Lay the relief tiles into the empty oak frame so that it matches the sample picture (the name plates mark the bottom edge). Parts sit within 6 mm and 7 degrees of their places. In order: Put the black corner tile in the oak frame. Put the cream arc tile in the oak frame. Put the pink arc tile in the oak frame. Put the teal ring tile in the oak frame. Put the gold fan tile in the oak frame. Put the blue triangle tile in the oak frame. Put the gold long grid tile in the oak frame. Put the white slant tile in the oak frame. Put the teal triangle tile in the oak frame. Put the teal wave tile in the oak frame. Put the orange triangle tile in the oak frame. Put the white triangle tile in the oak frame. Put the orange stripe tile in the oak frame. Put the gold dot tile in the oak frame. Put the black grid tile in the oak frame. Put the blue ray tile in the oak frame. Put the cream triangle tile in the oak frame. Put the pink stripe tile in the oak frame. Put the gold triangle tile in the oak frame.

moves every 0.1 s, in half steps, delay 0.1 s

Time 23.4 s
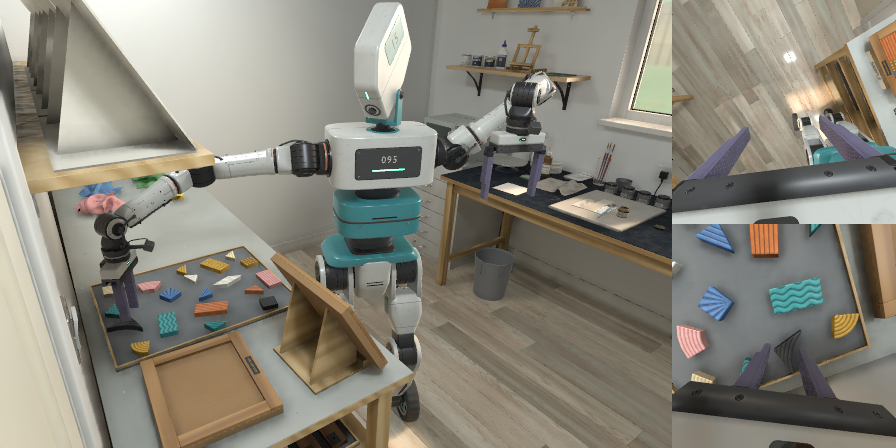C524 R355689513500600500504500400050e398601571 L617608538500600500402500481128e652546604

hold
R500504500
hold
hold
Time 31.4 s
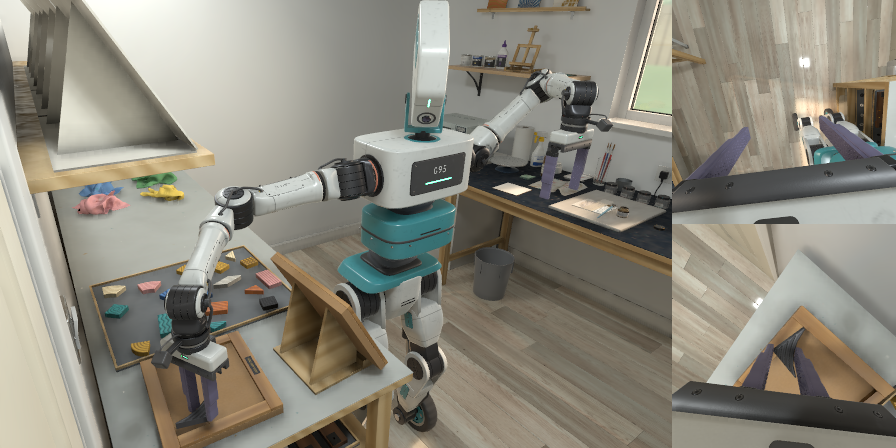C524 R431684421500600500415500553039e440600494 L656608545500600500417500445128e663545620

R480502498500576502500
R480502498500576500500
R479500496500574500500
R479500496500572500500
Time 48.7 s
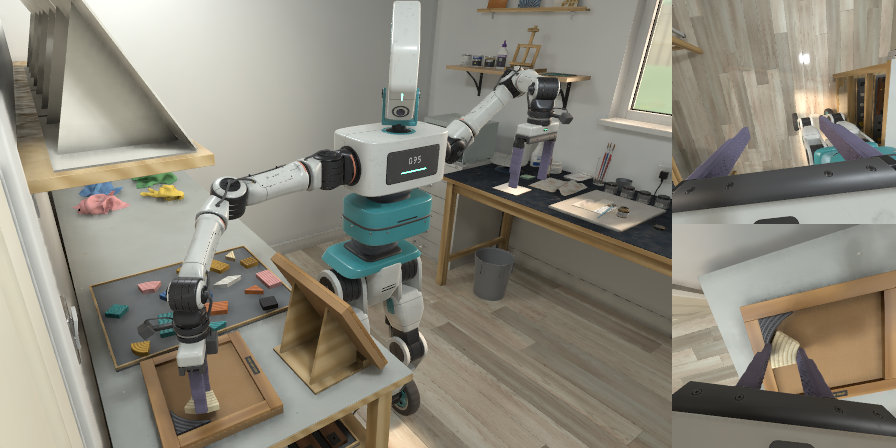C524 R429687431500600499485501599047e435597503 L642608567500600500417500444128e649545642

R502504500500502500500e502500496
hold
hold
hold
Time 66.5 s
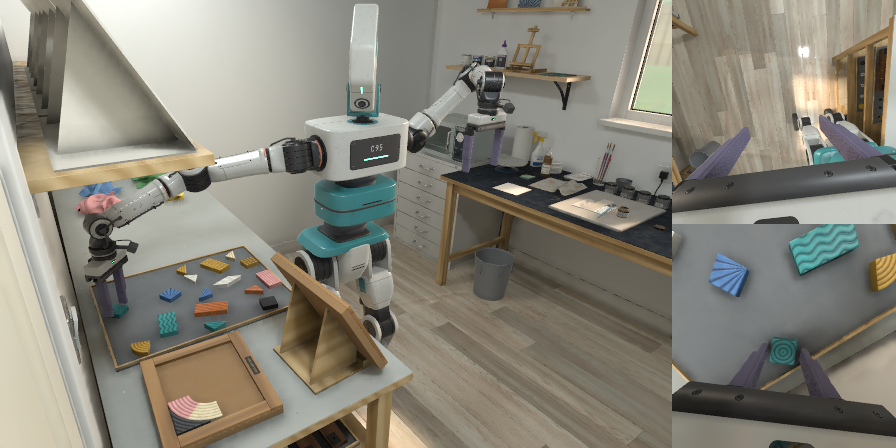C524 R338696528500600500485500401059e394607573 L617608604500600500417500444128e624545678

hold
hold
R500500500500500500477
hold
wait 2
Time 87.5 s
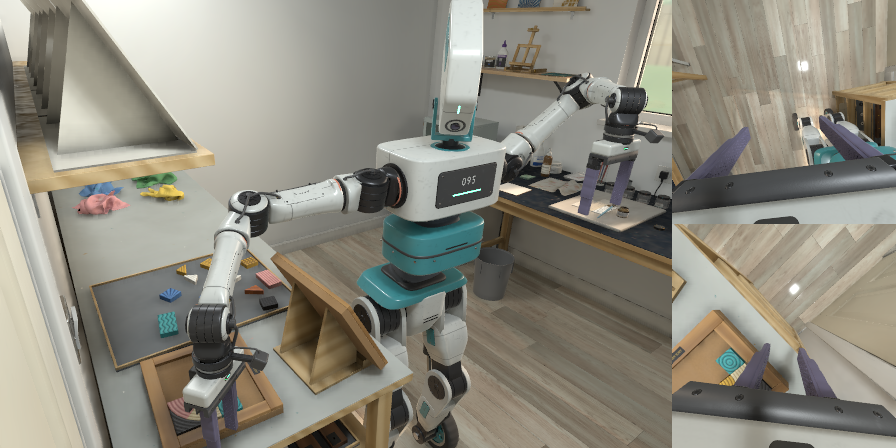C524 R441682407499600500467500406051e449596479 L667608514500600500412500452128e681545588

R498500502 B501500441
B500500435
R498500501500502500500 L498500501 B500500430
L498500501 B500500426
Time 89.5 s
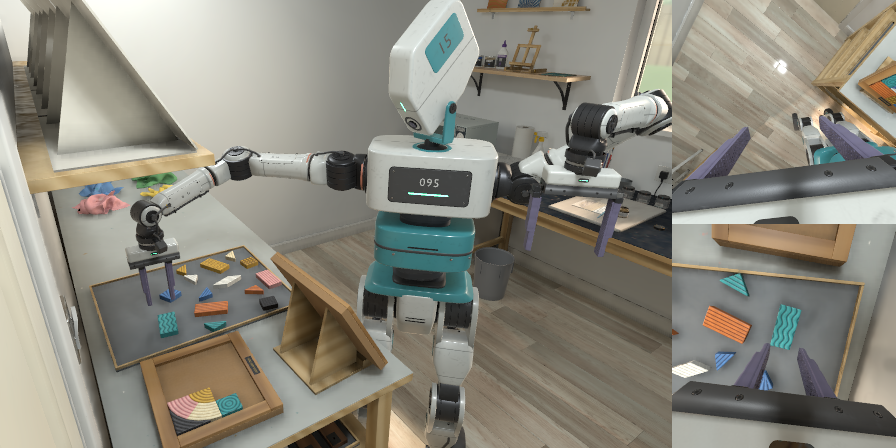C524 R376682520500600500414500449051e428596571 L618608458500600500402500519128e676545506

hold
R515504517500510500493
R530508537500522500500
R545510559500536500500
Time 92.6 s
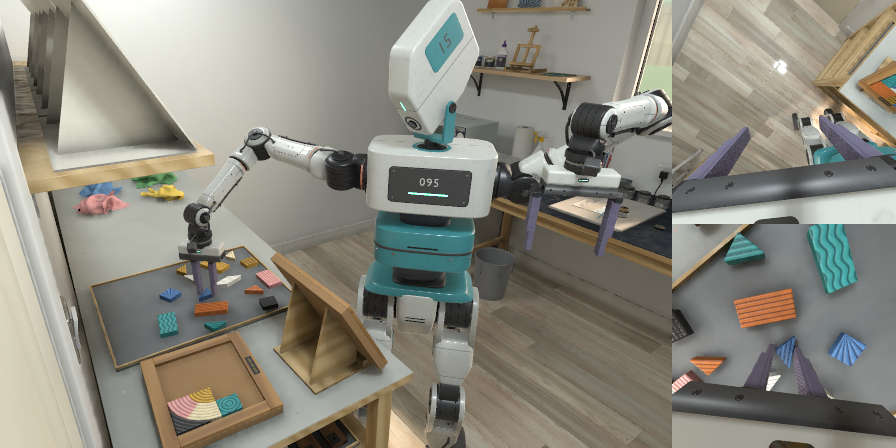C524 R399696551500600501401500514031e440588598 L618608458500600500402500519128e676545506

hold
hold
R500476500
R501454496
R509450476500510500500e507494508
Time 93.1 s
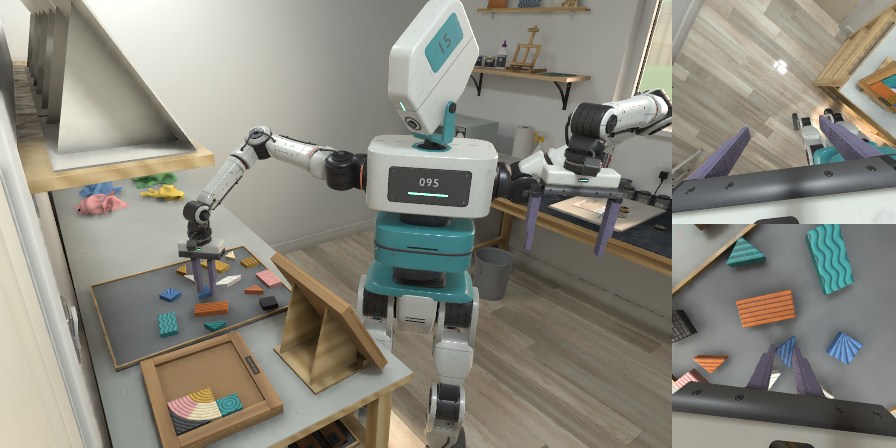C524 R399691551500600500401500514031e442586600 L618608458500600500402500519128e675545506

R517460450500524500500e495502493
R525478418500538500500e478506470
R534494394500546500500e464516448
R540500383500550500500
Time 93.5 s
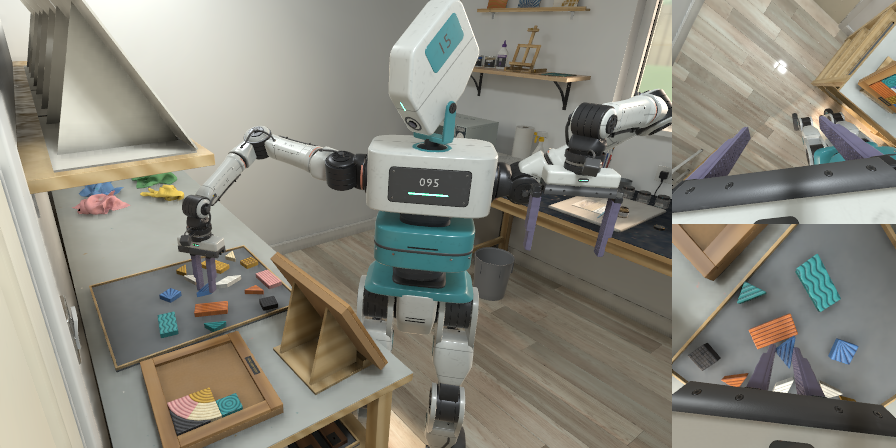C524 R404686537500600500406500535031e440587597 L618608458500600500402500519128e675545506

R538500379500554500500
R540502380498554499500
R540502380498554499500
R540500380499554502500
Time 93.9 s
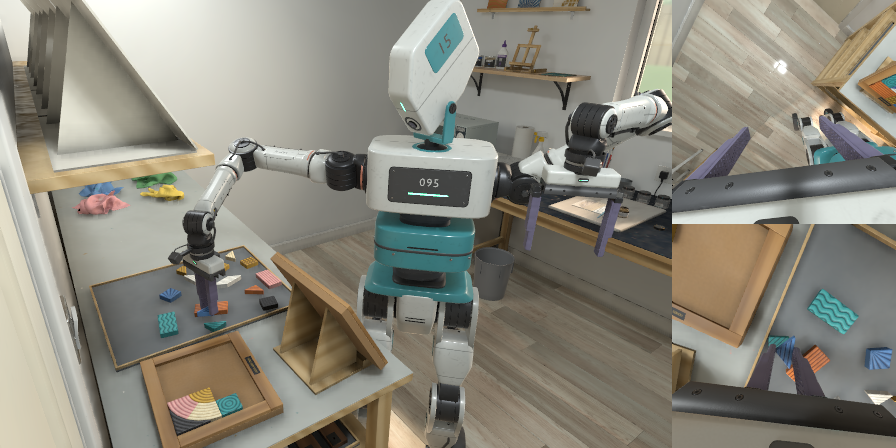C524 R412686510500600500428500569031e431592581 L618608458500600500402500519128e675545506

R538500379499554502500
R538500379500554500500
R540500380500554500500
R540500380499554502500e504518393
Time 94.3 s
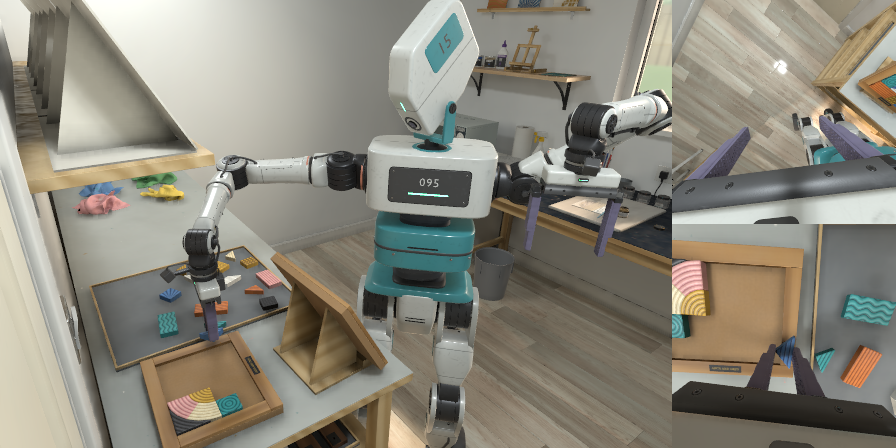C524 R421686483501600501462499592031e426599558 L618608458500600500402500519128e675545506

R538500382499554502500e514514390
R536498385499552502500
R535502392499548502500
R529502410499540502500
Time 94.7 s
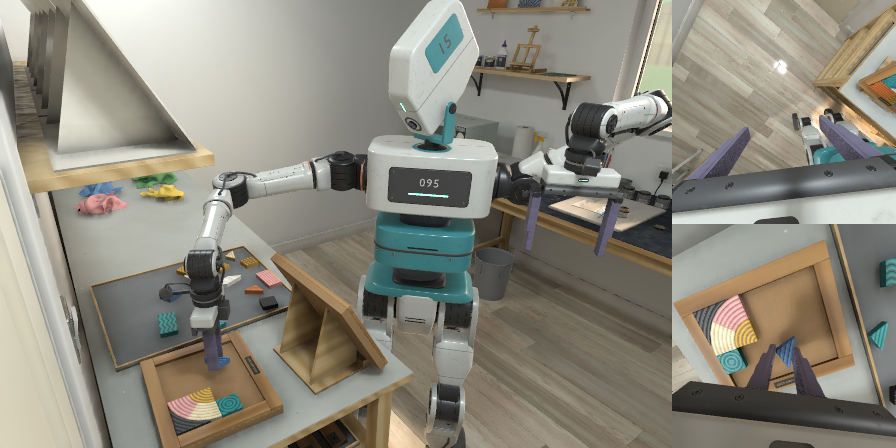C524 R431686455500600501506499600031e431604528 L618608458500600500402500519128e675545506

R524502429497530500500
R515504453497522500500
R508506471499514502500
R504508485
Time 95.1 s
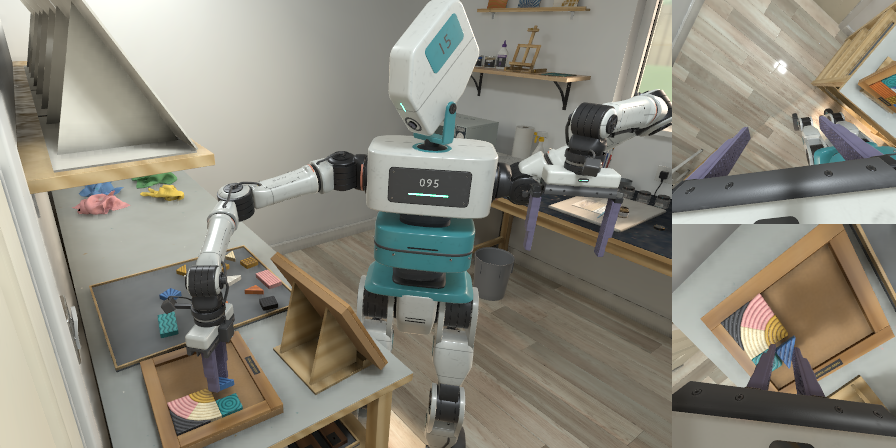C524 R434687444500600500523500597031e436606518 L618608458500600500402500519128e675545506

R502506494500502500500
R500504500
R500502500
hold
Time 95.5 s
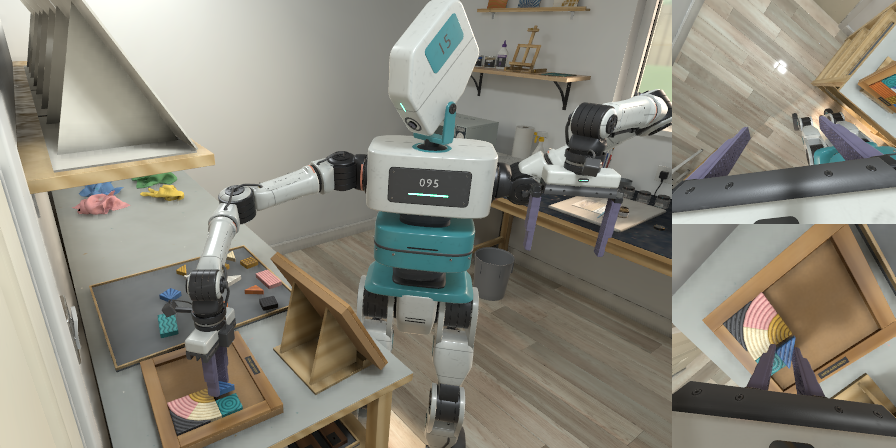C524 R435688442500600500525500597031e437607516 L618608458500600500402500519128e675545506

hold
R500506500
R500512500
R503512497
R504510495
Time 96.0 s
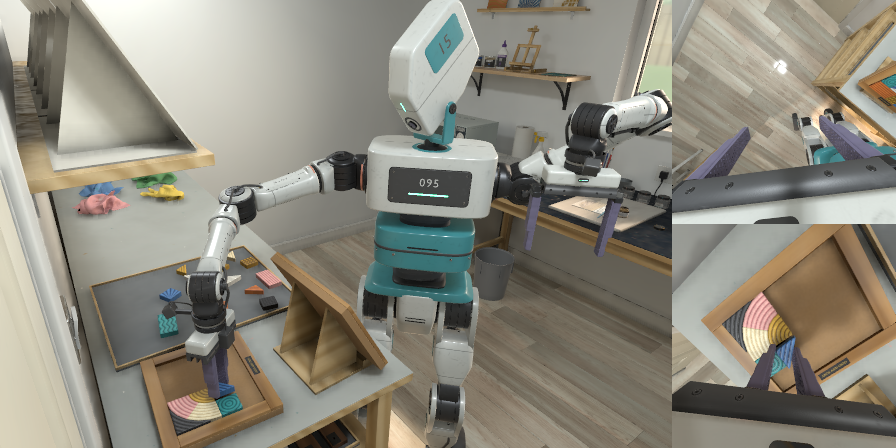C524 R435690442500600500525500597031e438607515 L618608458500600500402500519128e675545506

R499508494
R495508496500500500510
R497504497500500500506
hold
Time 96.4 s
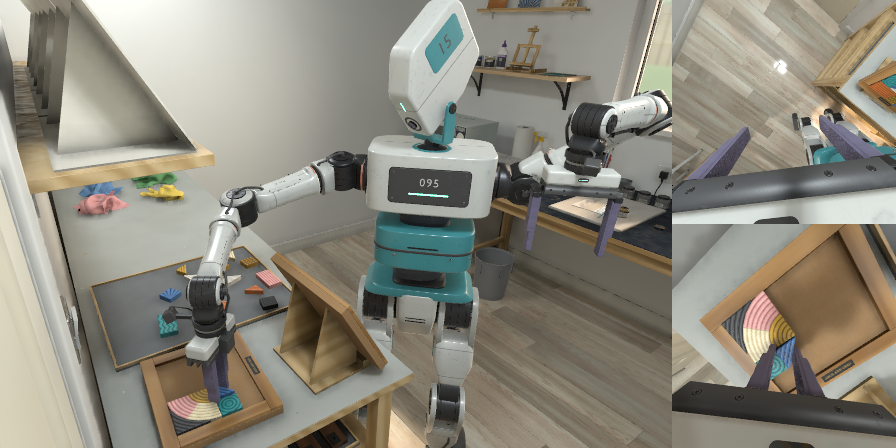C524 R434692441500600501525499597031e438608514 L618608458500600500402500519128e675545506

hold
R500500500
hold
hold
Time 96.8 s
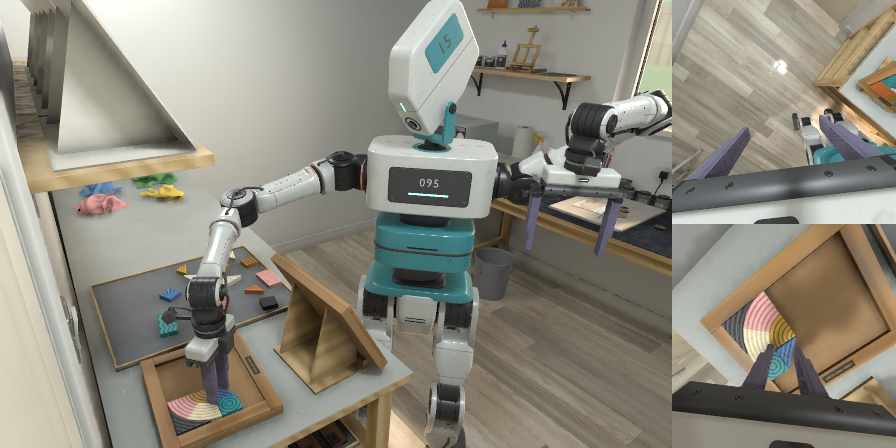C524 R434692441500600501525500597037e438608514 L618608458500600500402500519128e675545506

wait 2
R493490525500494500540
R485480554500488500540
R477484586498480499540
R472494608498474499540
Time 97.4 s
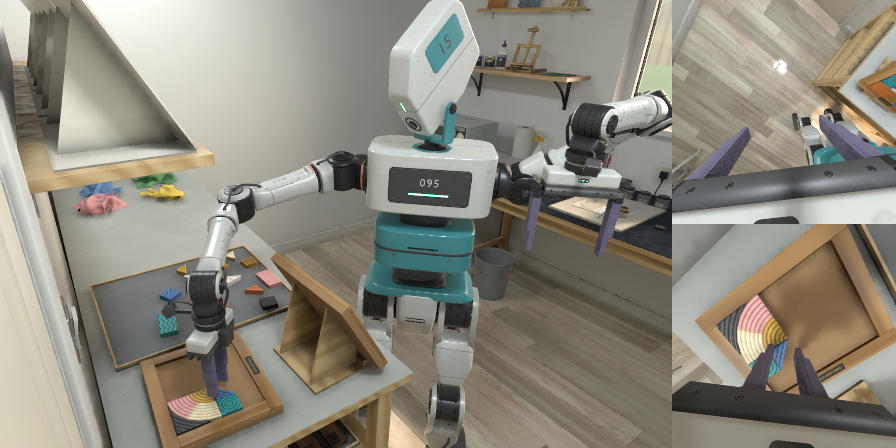C524 R433689447499600500520500598041e435607520 L618608458500600500402500519128e675545506

R469500621501470498540
R470500624501470498526
R468500623501470498500
R468502623503470500500
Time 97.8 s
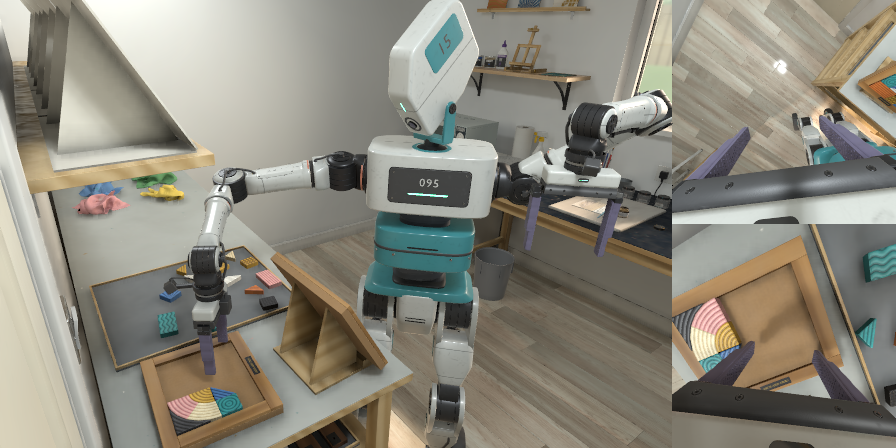C524 R426689472500600499499501600107e427602546 L618608458500600500402500519128e675545506

R468502623503470500500
R470500624501470498500
R470500624501472498500
R468500623500472500500e529466595
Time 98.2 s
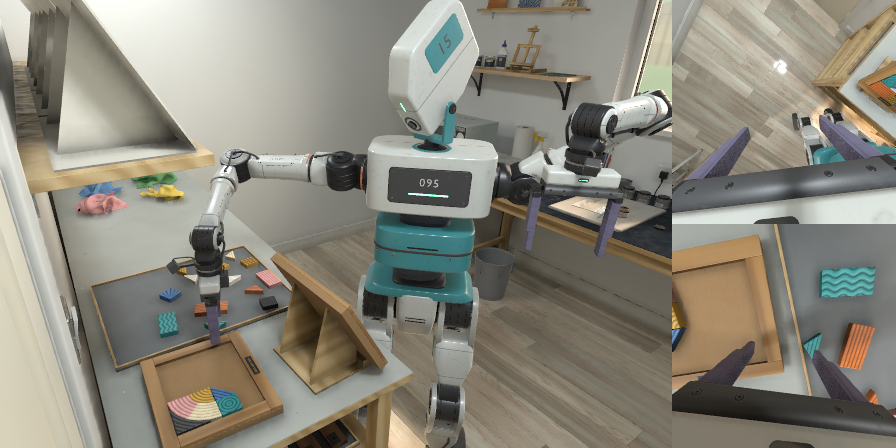C524 R418689503500600500473500596107e429593576 L618608458500600500402500519128e675545506

R469500621500470500500e535470587
R469500621501470498500e540468581
R468500623503470500500e542474572
R468500623502470501500e546476568
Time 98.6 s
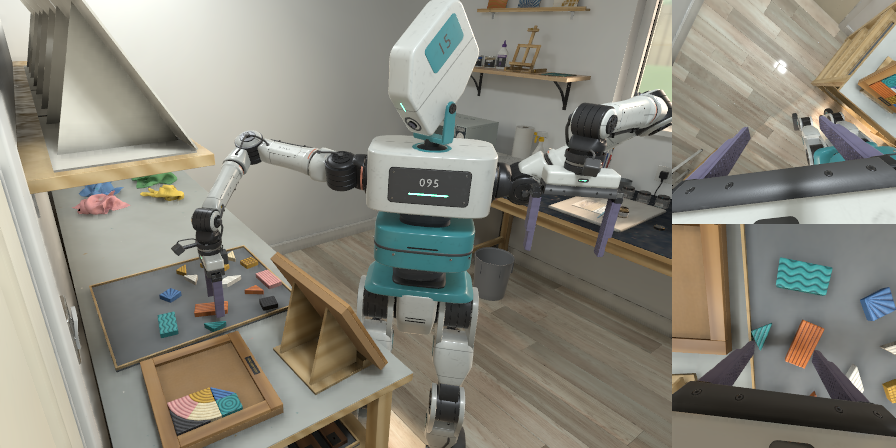C524 R411689531500600500452500588107e438586595 L618608458500600500402500519128e675545506

R468500623500470500500e546480560
R468500623501470498500e547486556
R468500620500470500500
R468500623502470501500
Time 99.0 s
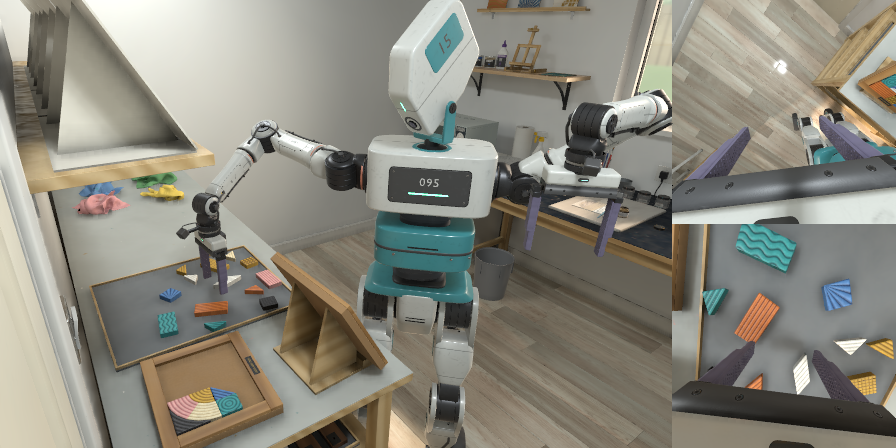C524 R404689558500600500433500574107e449583607 L618608458500600500402500519128e675545506

R468500623502470501500e540500537
R469500619500472500500e537512534
R473500604500474500500e524518524
R479504583503478500500e514514514
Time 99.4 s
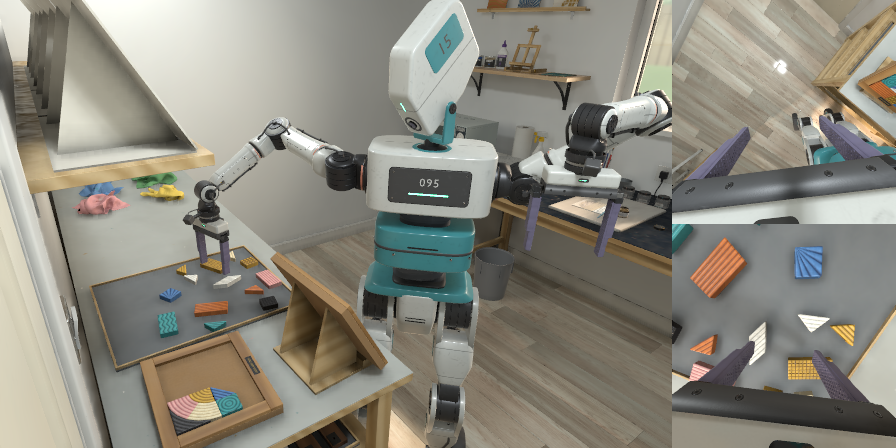C524 R398689585500600499419501558107e457585615 L618608458500600500402500519128e675545506

R485508557502486501500
R490510538502492501500
R495512522502494501500
R497510507
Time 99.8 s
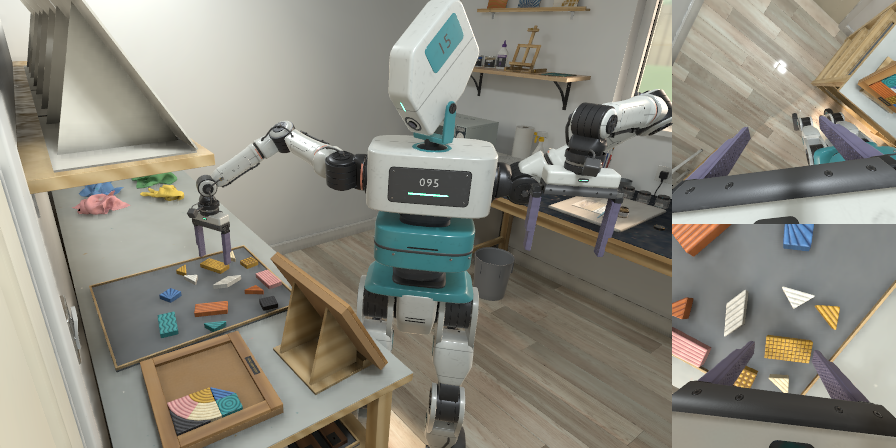C524 R395690596500600500413500550107e458587616 L618608458500600500402500519128e675545506

R499506502
R500504500
hold
hold
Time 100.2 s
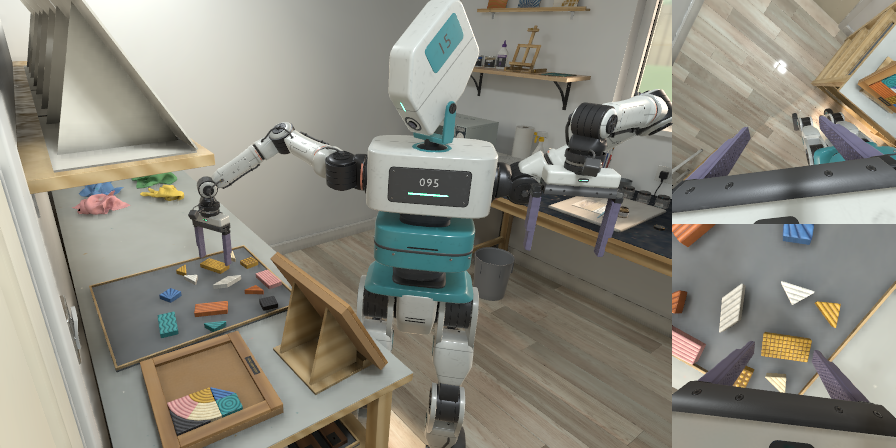C524 R395692597500600500413500549107e457588616 L618608458500600500402500519128e675545506

hold
R496504499
R492510501
R494516501
R499518502
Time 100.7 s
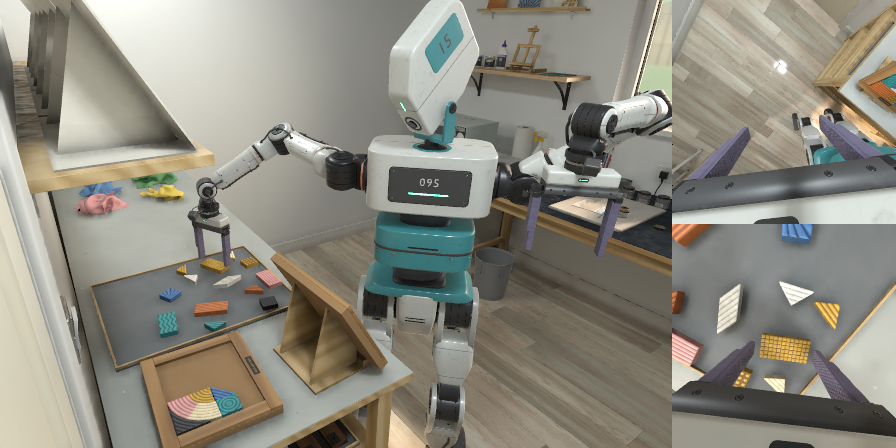C524 R394693597500600500413500549107e457588615 L618608458500600500402500519128e675545506

R500516500
R500510500
R500504500
hold
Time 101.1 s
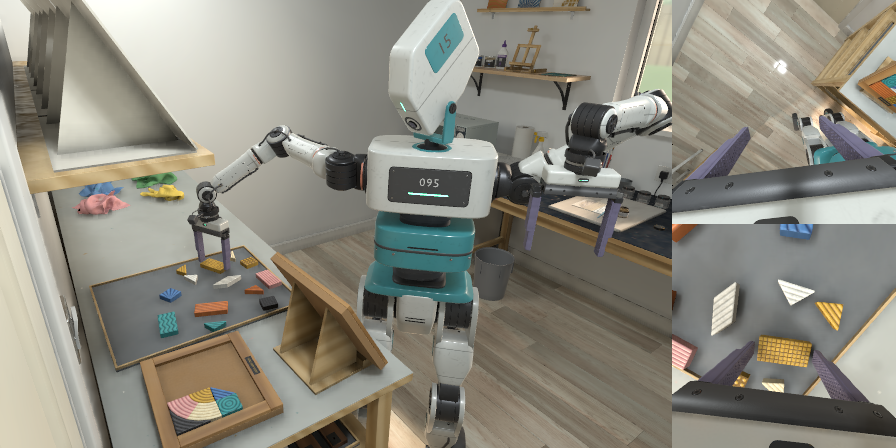C524 R393696597500600500413500549107e456590615 L618608458500600500402500519128e675545506

R500500500501500498477
hold
hold
hold
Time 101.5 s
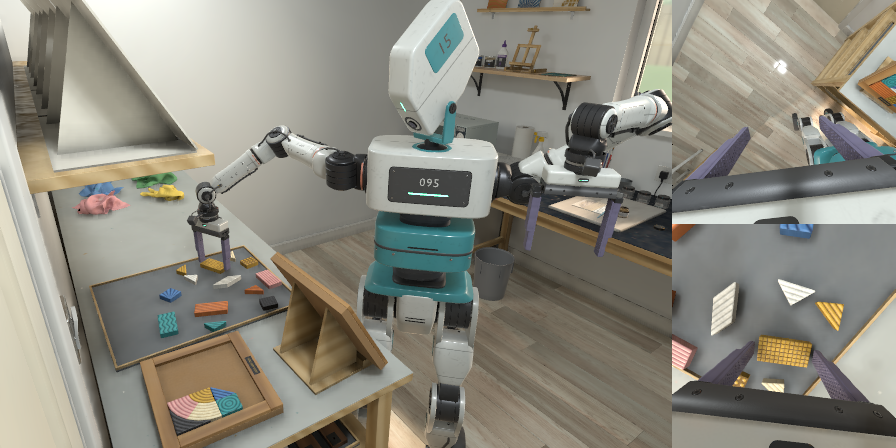C524 R393696597500600500413500549107e455590614 L618608458500600500402500519128e675545506

hold
hold
hold
hold
R500478500
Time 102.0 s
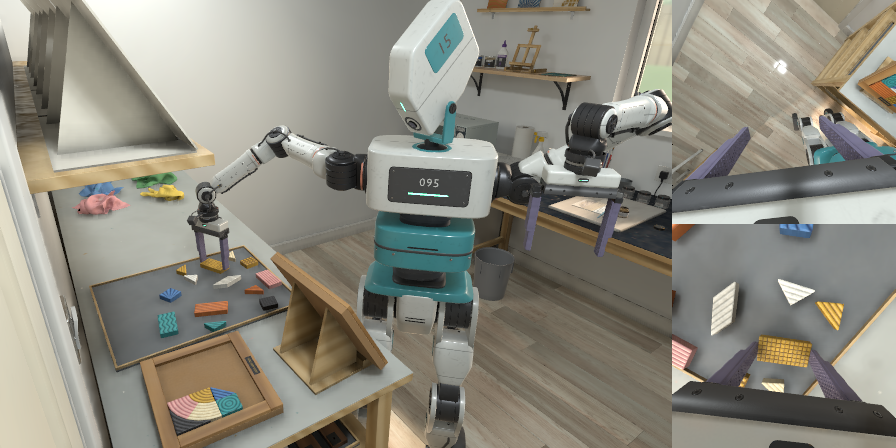C524 R393696597500600501413500549094e455590614 L618608458500600500402500519128e675545506

R501454496
R504448475500496500500e509478505
R507458449500490500500
R512476418500484500500
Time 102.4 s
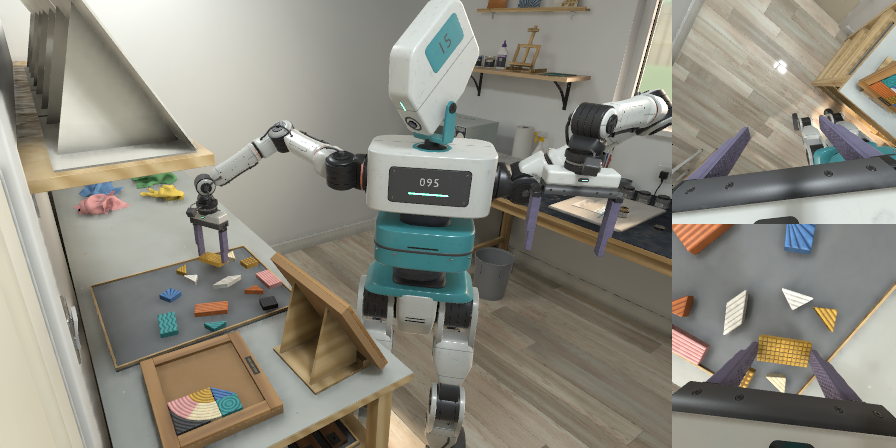C524 R394687593500600501412500547094e457586615 L618608458500600500402500519128e675545506

R515492392498478499500
R515500382498476499500e464500468
R517502380500476500500e460504463
R518500379500476500500e459508459
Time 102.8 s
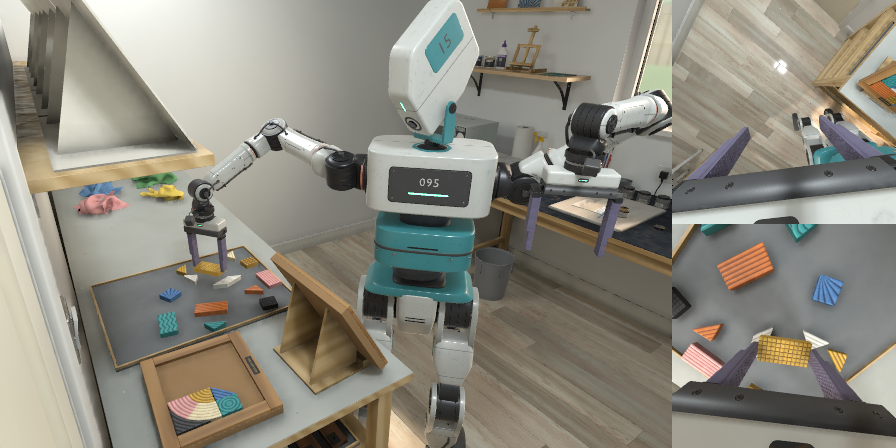C524 R398686566500600501404500529094e449583608 L618608458500600500402500519128e675545506

R518500379498476499500e457514455
R517500380498476499500e456514449
R517500380497476500500e454520440
R517500380500476500500e454524432
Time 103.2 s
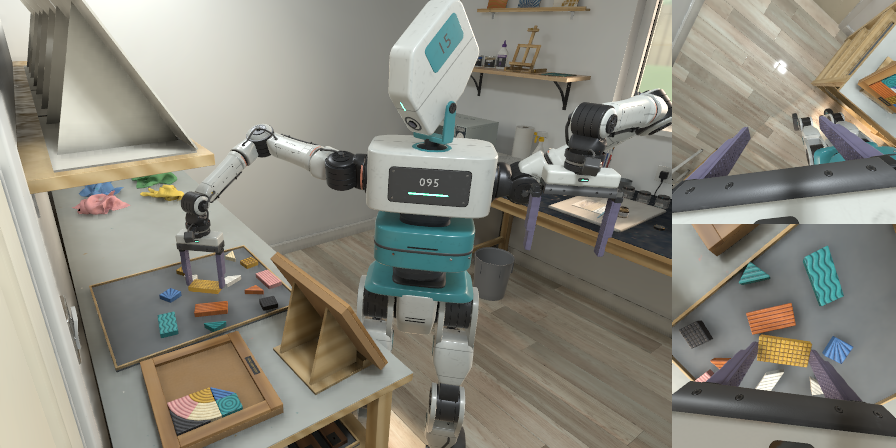C524 R401686543500600501401500513094e442586600 L618608458500600500402500519128e675545506

R515498379499476502500
R517500380497476500500
R517500380500476500500
R517500380500476500500
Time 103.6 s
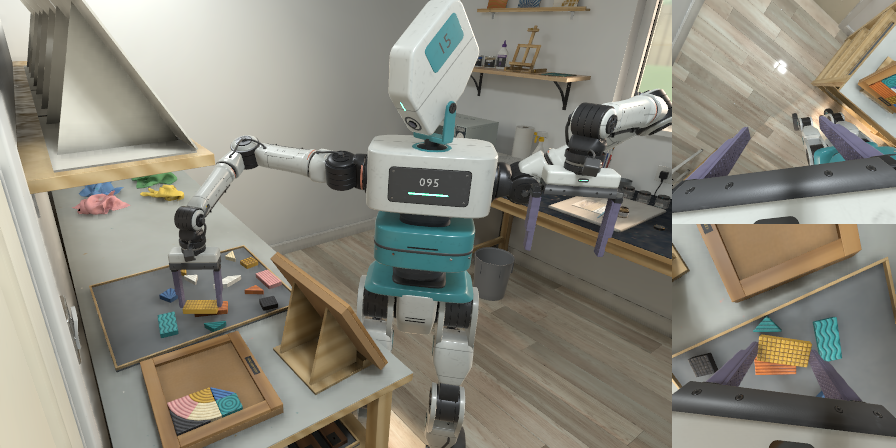C524 R405686516500600500400500495094e432591583 L618608458500600500402500519128e675545506

R517500380499476502500
R517500380499476502500
R517500380499476502500
R517500380497476500500
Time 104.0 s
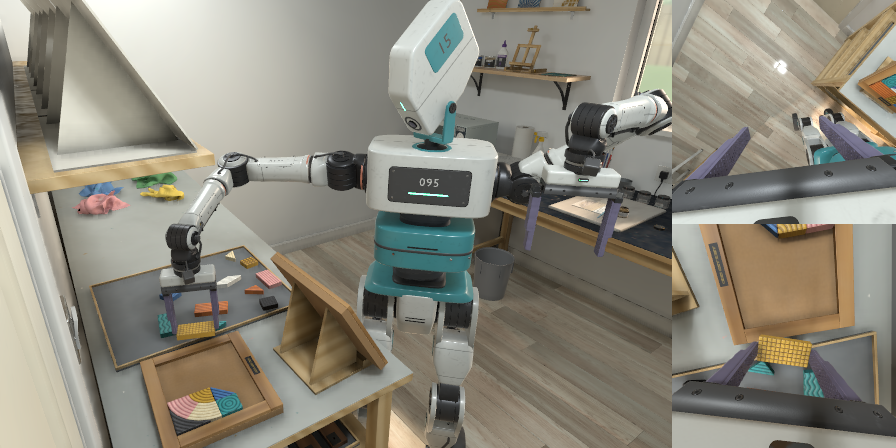C524 R408686489500600500403500476094e426598562 L618608458500600500402500519128e675545506

R517500380499476502500e508518388
R516498384499476502500
R515496392499478502500
R513502410499482502500
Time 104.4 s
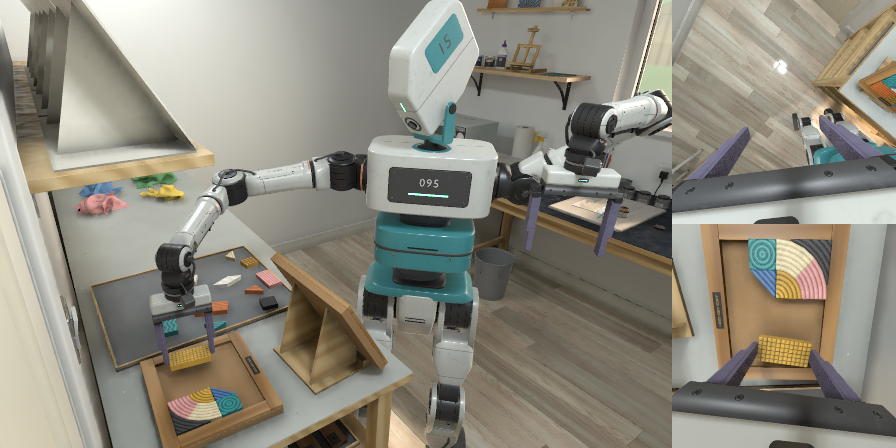C524 R412686463501600500409501459094e428603537 L618608458500600500402500519128e675545506

R508504429499486502500
R505506453499490502500
R503506471499494502500
R501506486
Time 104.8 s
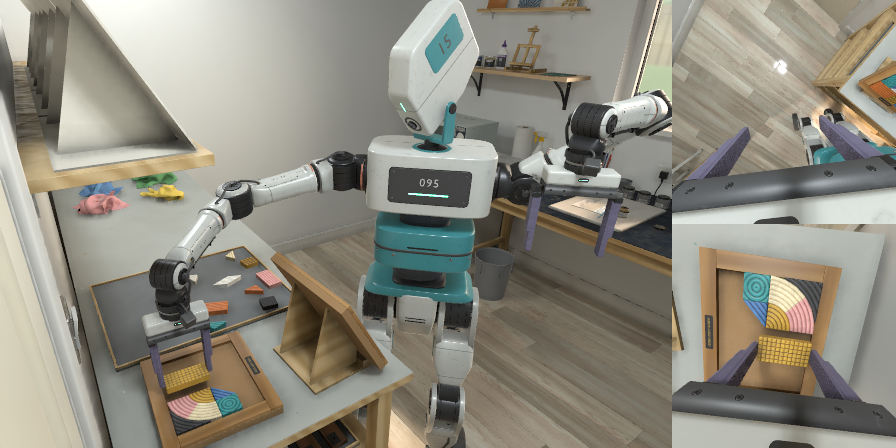C524 R414687449500600500413500450094e435605520 L618608458500600500402500519128e675545506

R499506494
R498504499
hold
hold
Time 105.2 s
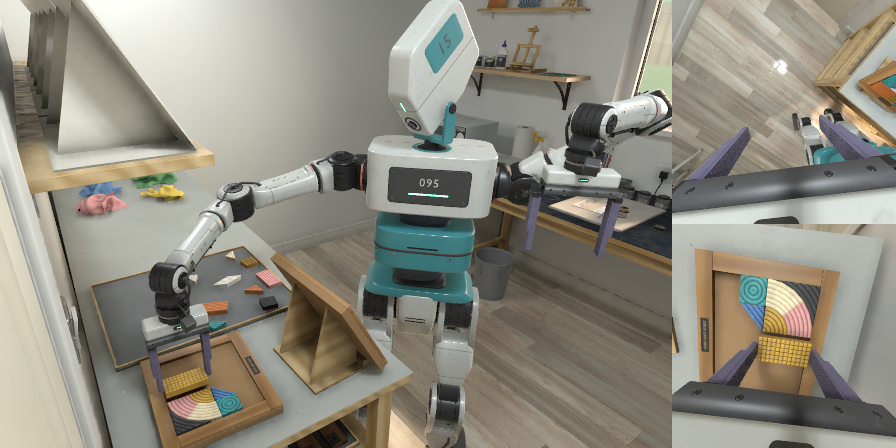C524 R414688447500600500414500450094e436606518 L618608458500600500402500519128e675545506

R502508501
R502514501501498498500
R503512497
R503510493500500500500
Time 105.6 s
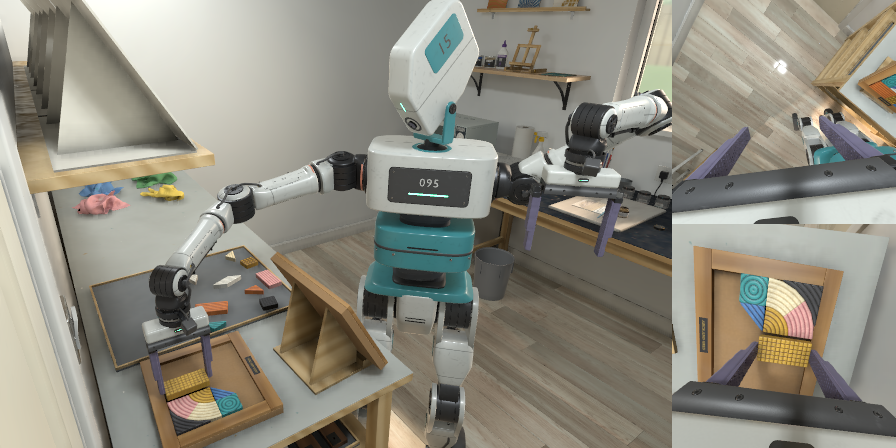C524 R414690447500600501414501449094e436607518 L618608458500600500402500519128e675545506

R501514493
R498516493500500500510
R497512495500500500506
hold
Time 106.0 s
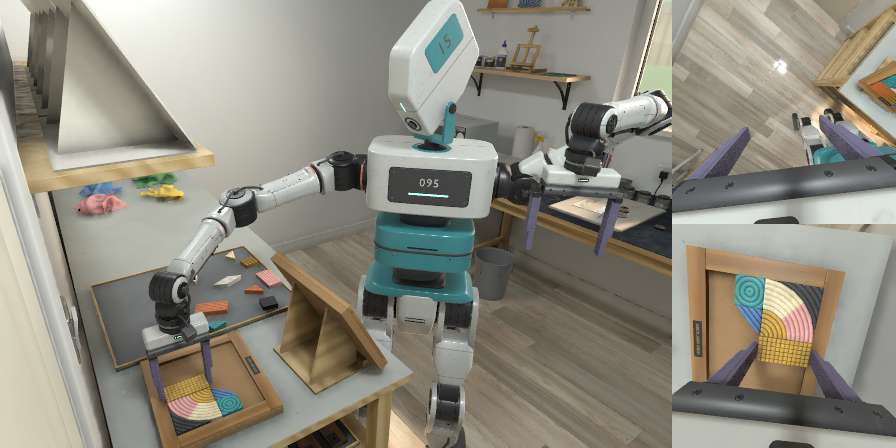C524 R415693446501600501414501449094e438608515 L618608458500600500402500519128e675545506

R498500499
hold
hold
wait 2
R500478500
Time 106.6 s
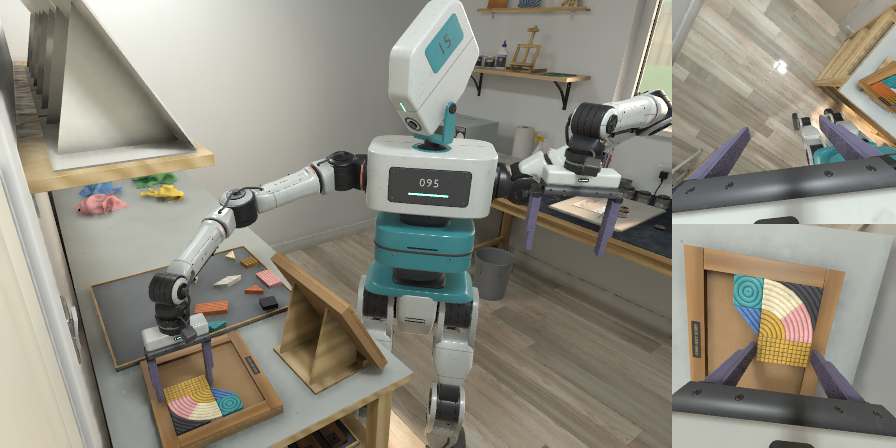C524 R414693446500600501414500449100e438608515 L618608458500600500402500519128e675545506

R499462504500502500460
R498476524500506500460
R500500551500512500460
R496508582500522500500
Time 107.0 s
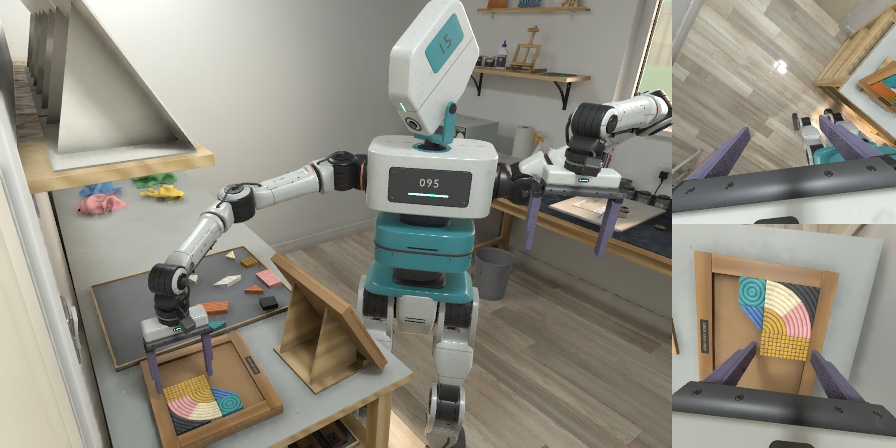C524 R414688448500600500413500451100e436606518 L618608458500600500402500519128e675545506

R497504606501528498460
R499498617500530497473
R499498620500530497500
R496500620501530498500
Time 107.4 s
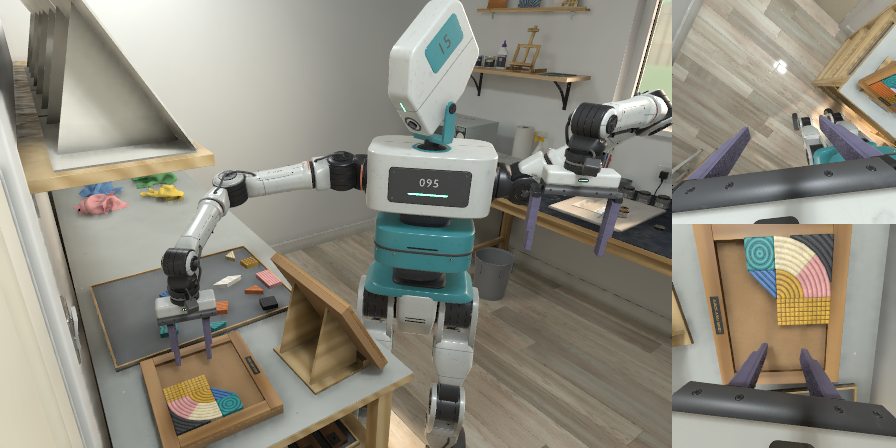C524 R414689470500600500405500468056e427603541 L618608458500600500402500519128e675545506

R496500620501530498500
R497500618501532498500
R499500620501532498500
R498500621501530498500
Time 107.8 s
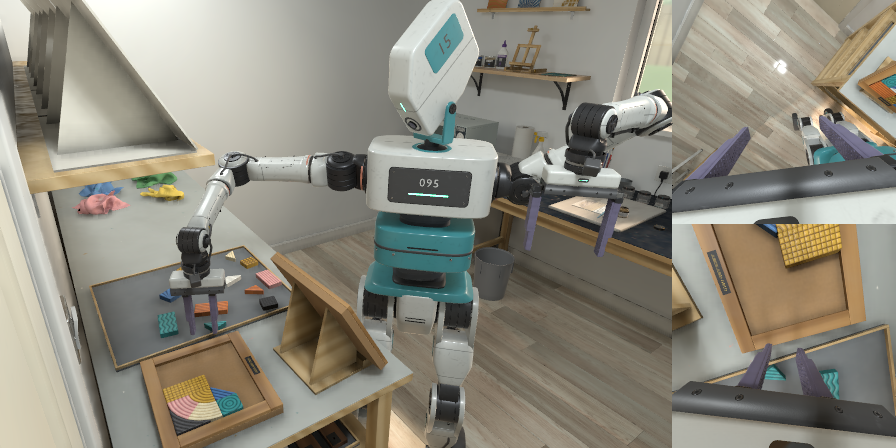C524 R413688496499600500400499492045e427597566 L618608458500600500402500519128e675545506

R496500620501530498500e532468597
R497500618501530498500
R499500617501530498500
R497500618501530498500
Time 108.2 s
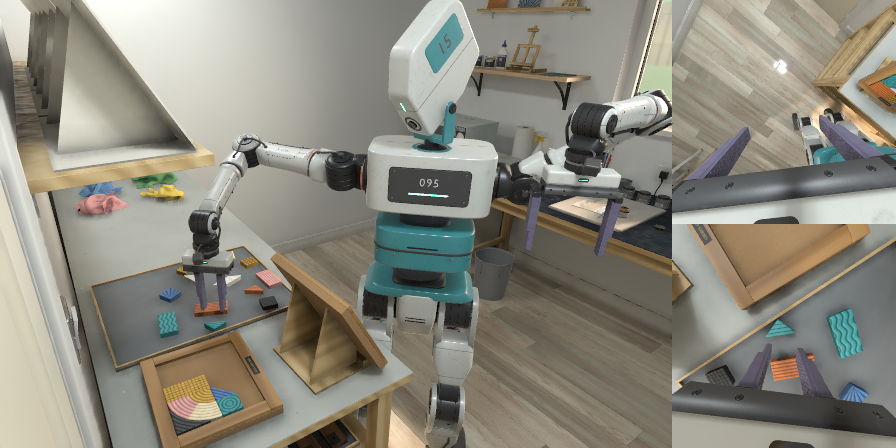C524 R412688523500600500401500515045e434589588 L618608458500600500402500519128e675545506

R497500618501530498500e552474573
R495500619500530500500e557478569
R497500616500530500500e556476558
R498502601501526498500e549484547
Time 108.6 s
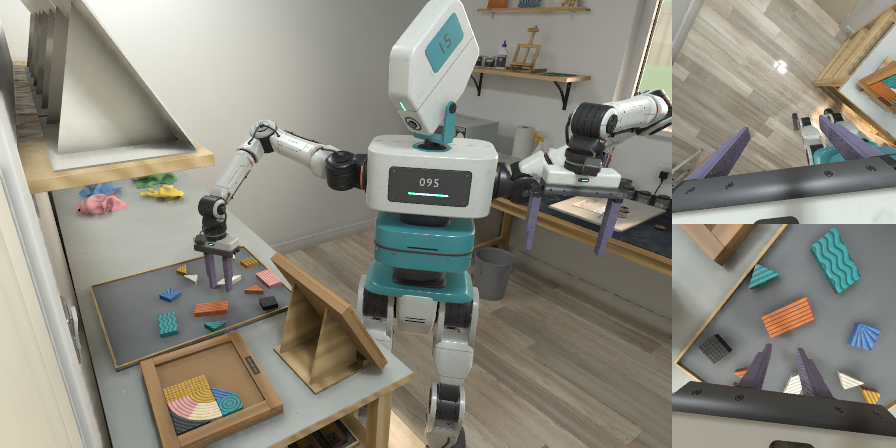C524 R412688549500600500408500538045e446582604 L618608458500600500402500519128e675545506

R497504580503520500500
R498508557502514501500
R498510537500510500500
R499512520
